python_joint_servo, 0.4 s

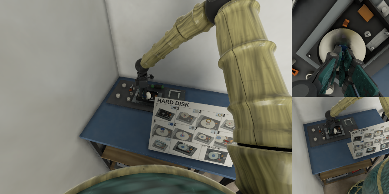R joints 121 10 28 93 134 41 131, 787 -77 55, 0 1 -100, -100 -6 0, 7. Torso joints 668. Base. Head -8 46. Camera 130 -12 698, 69 -9 -72, -13 -99 0
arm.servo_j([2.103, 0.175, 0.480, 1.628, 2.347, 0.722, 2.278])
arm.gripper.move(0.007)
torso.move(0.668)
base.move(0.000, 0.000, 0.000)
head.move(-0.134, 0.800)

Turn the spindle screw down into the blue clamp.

arm.servo_j([2.102, 0.176, 0.482, 1.624, 2.349, 0.725, 2.276])
arm.gripper.move(0.021)
